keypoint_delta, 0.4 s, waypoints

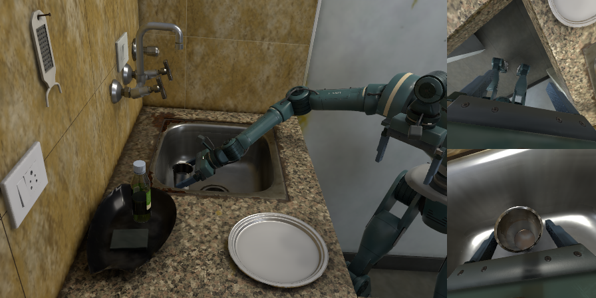R -92 795 1102, -81 59 1, 0 -1 100, 96. L 470 495 774, 0 100 0, -70 0 71, 110. Camera 1554, 4 52 85, 100 -7 0

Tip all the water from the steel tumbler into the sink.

R495504500500499500500499500 L500500500
